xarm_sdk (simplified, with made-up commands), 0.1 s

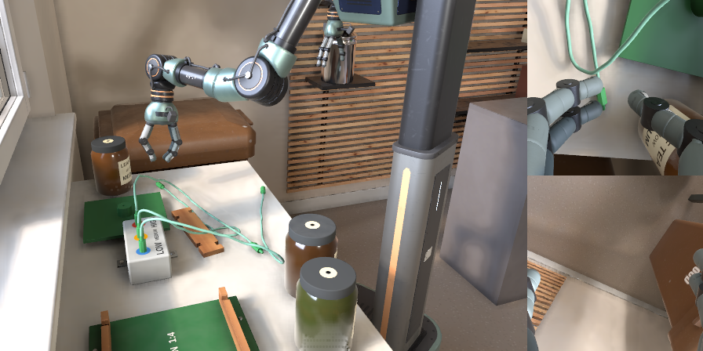R 429 -366 254, 0 0 -100, 0 100 0, 126, tips 0 -75 146, 12 74 147, -12 74 147. L 441 458 113, -8 21 -97, 34 92 17, 21, tips 0 20 146, 12 -18 147, -12 -19 146. Base. Camera -538 1177 604, 59 -69 -42, -76 -65 1
right.set_servo_cartesian([428.5, -365.9, 254.3, 179.9, -0.1, -180.0])
right.set_gripper_position(850)
right.move_thumb(0.0, -74.9, 145.6)
right.move_index(11.5, 73.6, 146.7)
right.move_middle(-11.5, 73.6, 146.7)
left.set_servo_cartesian([440.5, 457.9, 112.8, 170.0, -8.3, 161.2])
left.set_gripper_position(143)
left.move_thumb(0.0, 19.8, 145.6)
left.move_index(11.5, -18.5, 146.6)
left.move_middle(-11.5, -18.6, 146.2)
base.move(0.0, 0.0, 0.0)

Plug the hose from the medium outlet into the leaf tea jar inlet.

right.set_servo_cartesian([428.4, -365.7, 254.4, 179.9, -0.1, -180.0])
left.set_servo_cartesian([469.3, 449.4, 91.5, 177.6, -2.0, 168.0])
left.set_gripper_position(145)
left.move_thumb(0.0, 20.0, 145.5)
left.move_index(11.5, -18.4, 146.6)
left.move_middle(-11.5, -18.7, 146.2)
base.move(0.1, 0.0, 0.0)
